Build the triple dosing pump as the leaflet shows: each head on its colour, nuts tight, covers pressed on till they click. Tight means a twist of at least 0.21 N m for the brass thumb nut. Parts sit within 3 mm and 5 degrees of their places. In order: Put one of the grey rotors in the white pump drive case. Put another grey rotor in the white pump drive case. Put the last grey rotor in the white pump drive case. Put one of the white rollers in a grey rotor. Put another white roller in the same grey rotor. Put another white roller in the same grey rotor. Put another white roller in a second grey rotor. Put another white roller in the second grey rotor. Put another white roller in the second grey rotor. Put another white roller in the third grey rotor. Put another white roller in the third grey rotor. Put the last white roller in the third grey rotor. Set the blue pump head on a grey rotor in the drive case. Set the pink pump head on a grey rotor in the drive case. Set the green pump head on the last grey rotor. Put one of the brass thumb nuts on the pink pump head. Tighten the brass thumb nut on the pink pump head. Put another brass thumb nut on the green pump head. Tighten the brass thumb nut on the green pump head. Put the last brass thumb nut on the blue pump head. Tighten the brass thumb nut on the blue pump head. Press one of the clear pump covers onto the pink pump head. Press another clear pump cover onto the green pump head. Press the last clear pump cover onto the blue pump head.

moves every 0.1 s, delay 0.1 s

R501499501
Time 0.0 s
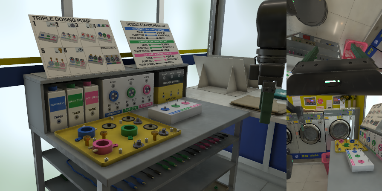C514 R575551395500600500457500409110e647447433

B502502500
B509507500
B518514500
B527522500
B535528500
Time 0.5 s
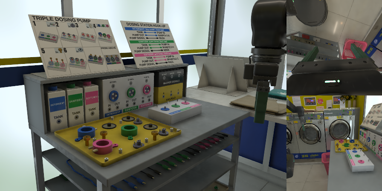C514 R570551394500600500457500409110e643447432

B541533500
B546537500
B550540499
B552541499
B553542500
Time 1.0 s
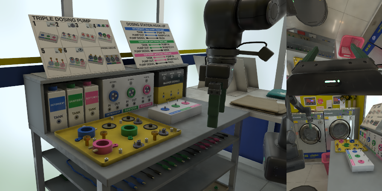C514 R540551387500600500457500410110e615447426

B551541500
B548539500
B543535500
B538530500
B531524499
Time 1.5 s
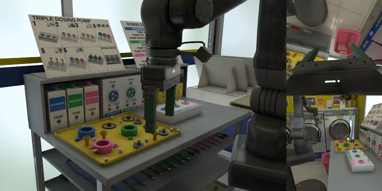C514 R505551379500600500457501410110e577447417

B522517500
B513510500
hold
hold
hold
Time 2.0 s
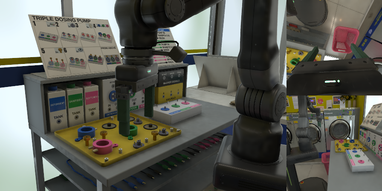C514 R497551377500600500457500410110e569447415

hold
hold
hold
hold
R502502509
R504506519500499500460
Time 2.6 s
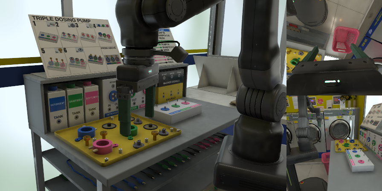C514 R498551377500600500457500410110e570447415

R508511533500499500460
R510515543500499500460
R511517549
R511518550500500500468
R511518551
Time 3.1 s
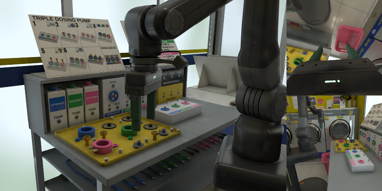C514 R502558397500600500459500409070e573445423

R512517551501499500500
R512518551
R511518551
R511518551
R511518551500499501500
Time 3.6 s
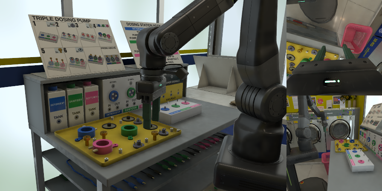C514 R507567421500600500459500409057e574445428

R511518551
R511518551501499500500
R511518551
R511518551501499500500
R510518551
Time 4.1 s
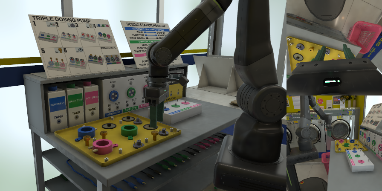C514 R513577448500600499461499408057e569446434

R511518551
R511518551501499500500
R511518552
R511518552
R510518550501499500500
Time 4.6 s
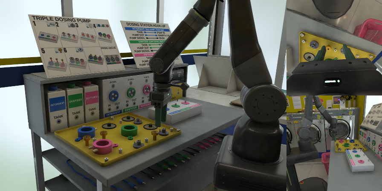C514 R519587475500600499462499407057e558449446

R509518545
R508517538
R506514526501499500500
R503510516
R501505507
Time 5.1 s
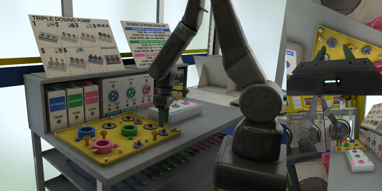C514 R524596497500600499463499407057e550456462

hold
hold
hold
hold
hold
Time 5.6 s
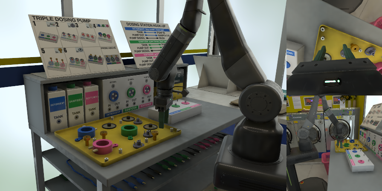C514 R524597498500600500464499407057e549457463

hold
R501499499
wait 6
R494497497
R485494494
R474492491
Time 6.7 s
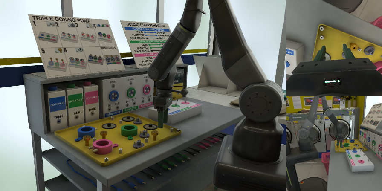C514 R521596497500600500464500407057e549456462

R466493489
R465499488
R469504489500500500500
R478507492
R488507495
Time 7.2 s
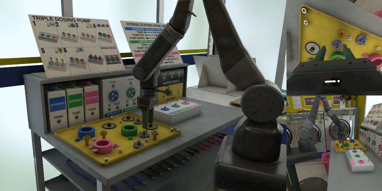C514 R505596492500600500464500407057e541459458

R496504498
R499501499
hold
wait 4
R501504500
R501510500
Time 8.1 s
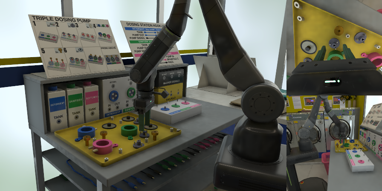C514 R504598492500600500464500407057e539461459

R501516500
R501518499
R501515499
R501510500
R501504500
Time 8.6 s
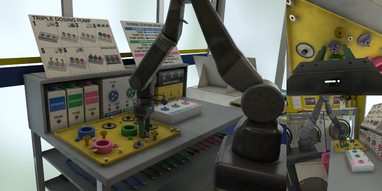C514 R504605492500600500464500407057e534465461

hold
R501500499
R501500499501500500473
hold
R501499500500500500500
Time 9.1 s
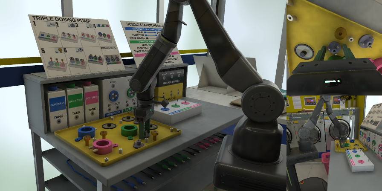C514 R504607492500600500464500407057e533465461

hold
hold
hold
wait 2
R501490500
R502480501500501500500
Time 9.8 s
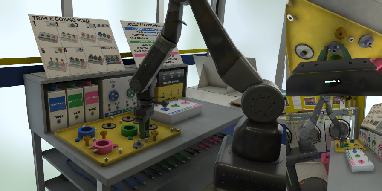C514 R504607492500600500464500407042e533465461

R506473508500503500500
R511472517500505500500
R518478530500507500500
R524486540500508500500
R528491546500508500500
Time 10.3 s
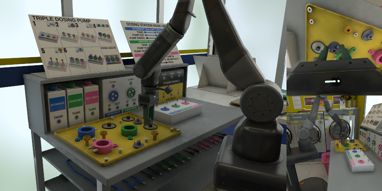C514 R509594501500600500456500410042e543459462

R529492547500508500500
R528492547501508499500
R528493547501508499500
R528493547501508500500
R529493547501508500500
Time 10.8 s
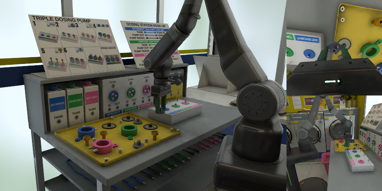C514 R524590526500600500443500418042e552459474

R529492547501508499500
R528492547500508499500
R528493546500508500500
R529493546501508500500
R529492546501508500500
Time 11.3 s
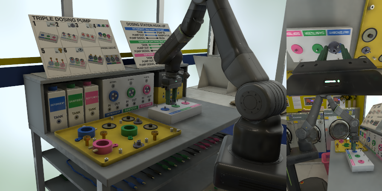C514 R539587552500600499431500427042e559463487

R528492546501508500500
R528492546500508500500
R527493545500508500500
R525495541501508499500
R522498534501508499500
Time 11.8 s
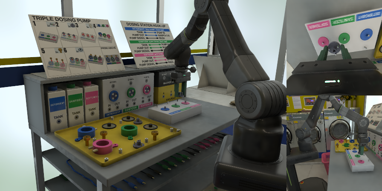C514 R555583579500600500420500440042e567472504

R515502523501508500500
R509505514501507500500
R504504506500504500500
hold
hold
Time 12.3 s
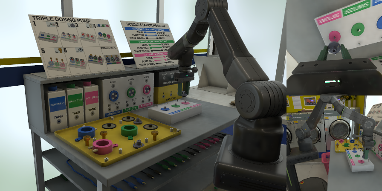C514 R560585587500600500415500447042e569476509

hold
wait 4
R504503490
R507507482501501500500
R507508483
R504507490
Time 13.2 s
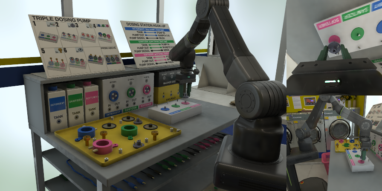C514 R562588582500600501414501448042e569474507

R502508495
R501508498
R501507499
R501505499
hold
